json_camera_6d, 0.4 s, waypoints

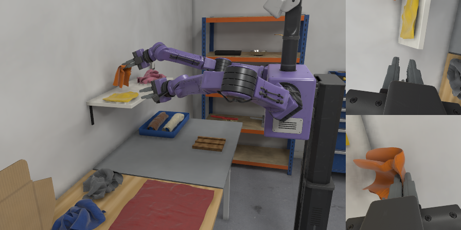R -250 -260 1558, -90 28 33, -36 -91 -22, 6. L -124 -92 1281, -78 9 62, 25 95 17, 18. Base. Camera 732, -3 -95 -32
{"right": {"position": [-0.250, -0.260, 1.558], "rotation": [-0.240, 0.319, -0.917, -0.364, -0.905, -0.220], "gripper": 0.006}, "left": {"position": [-0.124, -0.092, 1.281], "rotation": [0.573, -0.284, 0.769, 0.245, 0.954, 0.169], "gripper": 0.018}, "base": [0.000, 0.000, 0.000]}

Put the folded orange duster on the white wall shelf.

{"right": {"position": [-0.245, -0.243, 1.565], "rotation": [-0.240, 0.319, -0.917, -0.363, -0.905, -0.221], "gripper": 0.004}, "left": {"position": [-0.124, -0.092, 1.281], "rotation": [0.573, -0.284, 0.769, 0.245, 0.954, 0.170], "gripper": 0.018}, "base": [0.000, 0.000, 0.000]}
